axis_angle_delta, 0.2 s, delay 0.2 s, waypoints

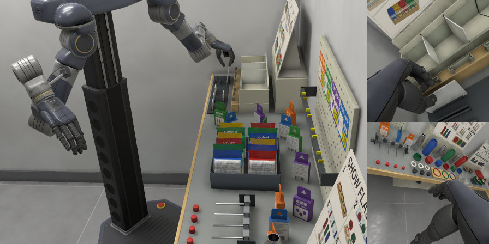R 290 -445 1109, 0 -1 -100, 100 0 0, 96, tips 15 -12 123, 21 106 124, 4 106 125, -13 107 122, -28 104 102. L 15 700 908, 12 8 -99, -83 -54 -14, 16, tips 15 -31 124, 24 -62 126, 6 -62 125, -10 -40 66, -21 -39 59. Base. Camera 1258 -972 1708, -61 63 -48, 75 65 -9

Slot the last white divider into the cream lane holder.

right position: 0.0 0.0 0.0; rotation: 0.93 0.37 -0.06 0.5; thumb: 0.0 0.0 0.0
left position: 0.1 1.1 -3.2; rotation: 0.00 0.14 0.99 0.1; gripper: 1.4; thumb: 0.0 -0.1 0.0; index: 0.0 0.0 0.0; middle: 0.0 0.0 0.0; ring: 0.0 0.0 0.0; little: 0.0 0.0 0.0
base: 0.0 0.0 0.0
